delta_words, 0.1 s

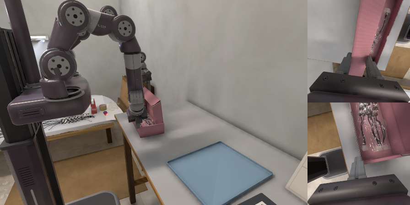R -100 427 831, -7 88 47, 96 -8 28, 0. L -64 318 1084, 10 99 3, -94 11 -32, 44. Base. Camera 503, -1 34 94, 100 3 0

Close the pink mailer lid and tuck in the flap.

R down 3 tipaway 0 open 1 L left 18 down 21 near 7 tipnear 1 tipleft 3 close 1 B500500500
